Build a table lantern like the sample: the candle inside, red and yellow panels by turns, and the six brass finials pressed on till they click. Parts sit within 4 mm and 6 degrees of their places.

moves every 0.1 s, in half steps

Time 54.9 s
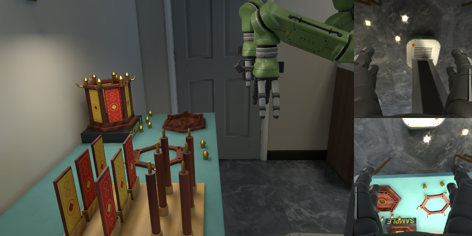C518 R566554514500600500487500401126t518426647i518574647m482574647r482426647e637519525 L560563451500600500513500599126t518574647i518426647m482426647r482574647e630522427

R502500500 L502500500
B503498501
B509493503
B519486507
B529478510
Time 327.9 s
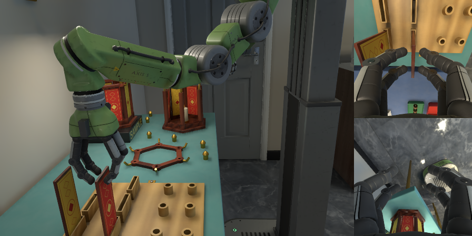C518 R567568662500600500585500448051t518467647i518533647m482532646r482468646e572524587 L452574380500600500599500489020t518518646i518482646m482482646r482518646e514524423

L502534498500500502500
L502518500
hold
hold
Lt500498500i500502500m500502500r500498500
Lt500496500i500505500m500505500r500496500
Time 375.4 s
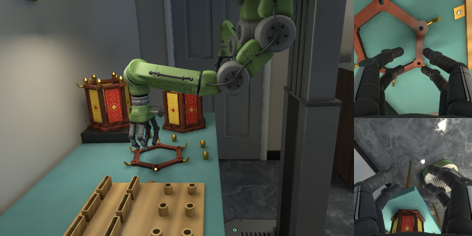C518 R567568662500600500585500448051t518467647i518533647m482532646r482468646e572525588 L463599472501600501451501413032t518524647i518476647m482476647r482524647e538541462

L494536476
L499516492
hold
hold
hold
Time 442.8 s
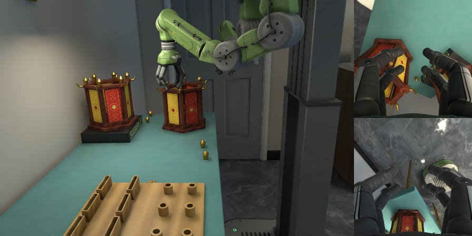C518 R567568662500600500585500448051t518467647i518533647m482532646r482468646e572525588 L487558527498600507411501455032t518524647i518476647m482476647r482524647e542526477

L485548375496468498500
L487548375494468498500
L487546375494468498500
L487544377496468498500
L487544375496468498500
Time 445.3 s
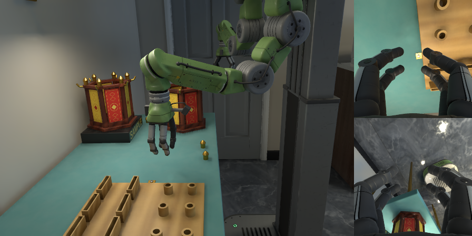C518 R566568671500600501587501451051t518467647i518533647m482532646r482468646e573526598 L483588445500600500472500404032t518524647i518476647m482476647r482524647e556541465

B489451521
B488446522
B487442524
B486439525
B486437526
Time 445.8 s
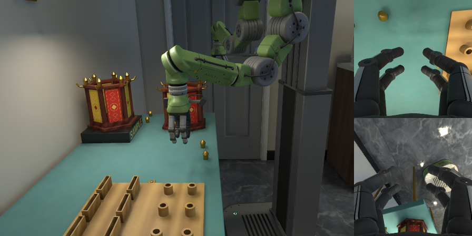C518 R561568697500600500591500458051t518467647i518533647m482532646r482468646e575525624 L497588465500600500480500402032t518524647i518476647m482476647r482524647e568541490

B486437526
B486437526
B487439525
B487442524
B488447522
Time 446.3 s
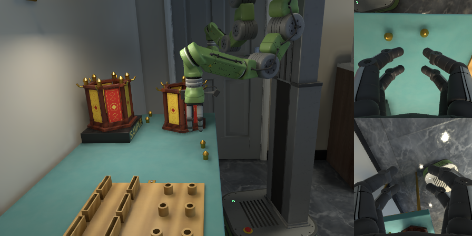C518 R553568726500600500594500466051t518467647i518533647m482532646r482468646e573525654 L510588489500600500489500401032t518524647i518476647m482476647r482524647e579541519

B489452520
B490458517
B492465515
B494473512
B496481508
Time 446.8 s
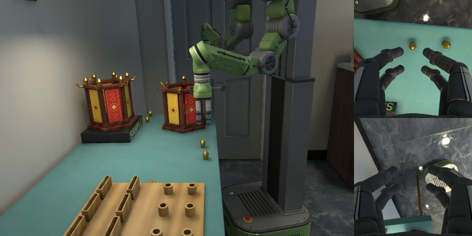C518 R546568744500600500596500472051t518467647i518533647m482532646r482468646e571525672 L518588504500600500495500400032t518524647i518476647m482476647r482524647e585541539

B497489504
hold
hold
hold
hold
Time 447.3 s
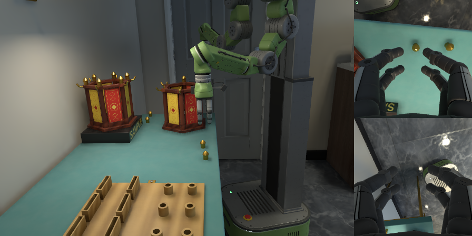C518 R545568745500600500596500473051t518467647i518533647m482532646r482468646e571525675 L519588506500600500496500400032t518524647i518476647m482476647r482524647e585541541

hold
hold
hold
hold
hold
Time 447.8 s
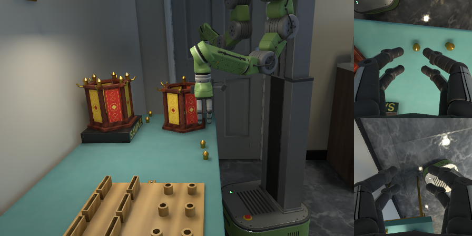C518 R545568746500600500596500473051t518467647i518533647m482532646r482468646e571525675 L519588506500600500496500400032t518524647i518476647m482476647r482524647e585541542

hold
L504510499500490500500
L504524499500476498500
L507544497501456496500
L509556498501444496500
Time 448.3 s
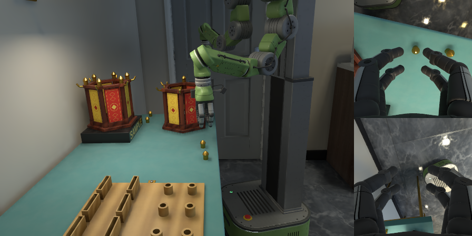C518 R545568745500600500596500473051t518467647i518533647m482532646r482468646e571525675 L519593506502600500512500401032t518524647i518476647m482476647r482524647e585542542

L509554498501448496500
L507542497500462498500
L505526497500480500500
L504514499500492500500
hold
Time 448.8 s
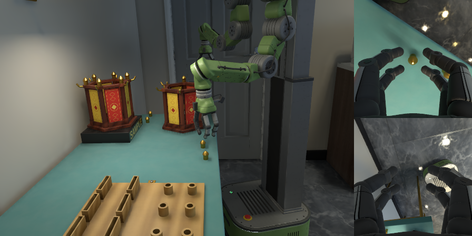C518 R545568745500600500596500473051t518467647i518533647m482532646r482468646e571525675 L521603506504600502540500409032t518524647i518476647m482476647r482524647e586545542

hold
hold
L502510498
L502522498500500502500
L502538498
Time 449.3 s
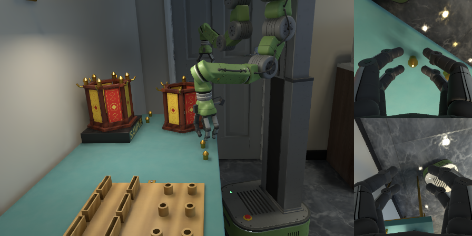C518 R545568745500600500596500473051t518467647i518533647m482532646r482468646e571525675 L521606506503600501540500409032t518524647i518476647m482476647r482524647e586545542

L502546498
L502542498
L502530498
L502516498
hold
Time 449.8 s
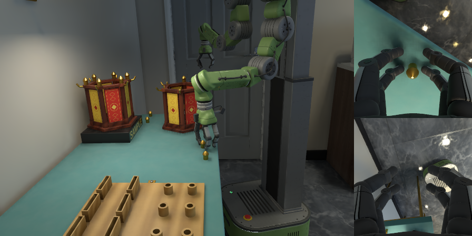C518 R545568745500600500596500473051t518467647i518533647m482532646r482468646e571525675 L521614506503600501540500409032t518524647i518476647m482476647r482524647e586547542

hold
Lt500497500i500503500m500504500r500497500
Lt500495500i500505500m500506500r500495500
Lt500495500i500505500
Lt500495500i500505500m500506500r500495500
Lt500495500i500505500m500506500r500495500
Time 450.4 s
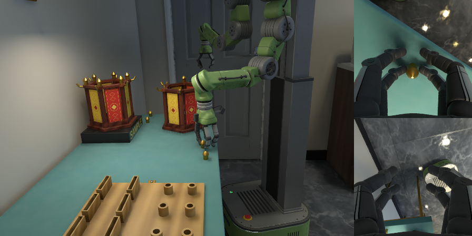C518 R545568745500600500596500473051t518467647i518533647m482532646r482468646e571525675 L521614506503600501540500409020t518518647i518482647m482483647r482519647e586547542

Lt500495500i500505500m500506500r500495500
Lt500495500i500505500m500506500r500495500
Lt500495500i500505500m500501500r500499500
Lt500495500i500505500m500501499
Lt500495500i500505500
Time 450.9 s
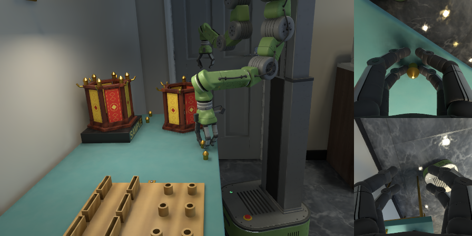C518 R545568745500600500596500473051t518467647i518533647m482532646r482468646e571525675 L521614506503600501540500409005t518510647i518489647m482485647r482517647e586547542

Lt500495500i500506500
Lt500495500i500506500
Lt500499499i500502499m500503499r500497499
Lt500497498i500506497m500508497r500492497
L500496498i500505497m500507498r500493498
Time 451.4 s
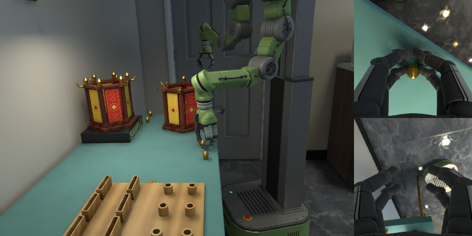C518 R545568745500600500596500473051t518467647i518533647m482532646r482468646e571525675 L521614506503600501540500409000t518506646i518493646m482486647r482516647e586547542

L500480498t500494497i500509496m500512496r500488496
L500464498t500498499i500503498m500506498r500494498
L502456498
L502456500
L502472500
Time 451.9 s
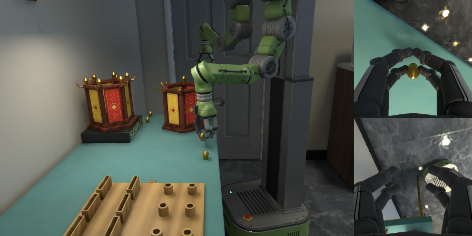C518 R545568745500600500596500473051t518467647i518533647m482532646r482468646e571525675 L520605506502600501540500409000t518506646i518493646m482486647r482516647e586546542

hold
hold
L502500498
L502496498
L500482500
L491466504
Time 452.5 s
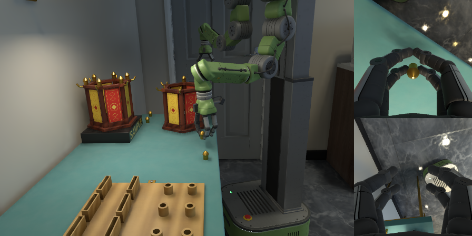C518 R545568745500600500596500473051t518467647i518533647m482532646r482468646e571525675 L520603506503600501540500408000t518506646i518493646m482486647r482516647e586545542

L466450518500498500500
L435438530500494498500
L413430537502492498500
L404426542502492498500
L405424548502492498500
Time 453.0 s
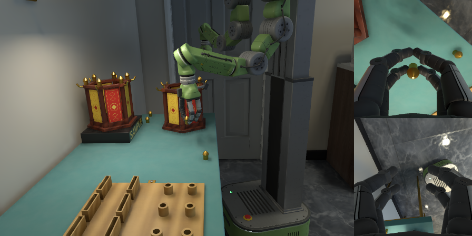C518 R545568745500600500596500473051t518467647i518533647m482532646r482468646e571525675 L503587513504600502545500411000t518506646i518493646m482486647r482516647e572539539

L411420555500494498500
L425420566
L435420579500502502500
L451424592502506502500
L465426603502508502500
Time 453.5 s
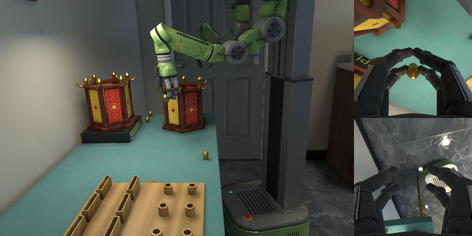C518 R545568745500600500596500473051t518467647i518533647m482532646r482468646e571525675 L484567532504600502546499411000t518506646i518493646m482486647r482516647e554527542

L481436612500508502500
L495444615
L504450609500504502500
L509456598502504502500
L508482571502504502500
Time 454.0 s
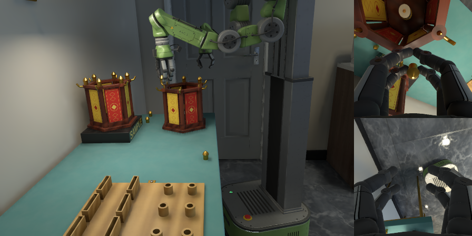C518 R545568746500600500596500473051t518467647i518533647m482532646r482468646e571525675 L481553561503600500541499409000t518506646i518493646m482486647r482516647e552517553

L505510544
L503518517
L502512502
hold
hold
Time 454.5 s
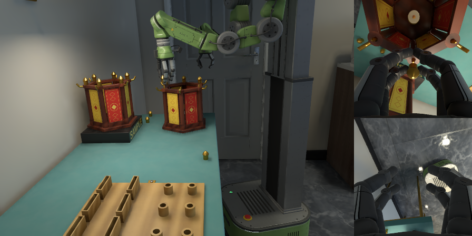C518 R545568745500600500596500473051t518467647i518533647m482532646r482468646e571525675 L482556567503600501540500408000t518506646i518493646m482486647r482516647e552519555

hold
L504504499
L504510499
L504514499
L505516497e502506500
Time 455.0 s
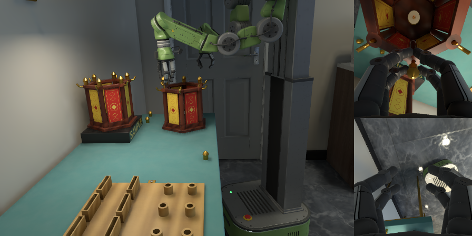C518 R545568746500600500596500473051t518467647i518533647m482532646r482468646e571525675 L482558567503600501540500408000t518506646i518493646m482486647r482516647e553520555

L505516497e504504499
L502514498e502504500
L502516498e502508500
L502516498e504506501
L504512499
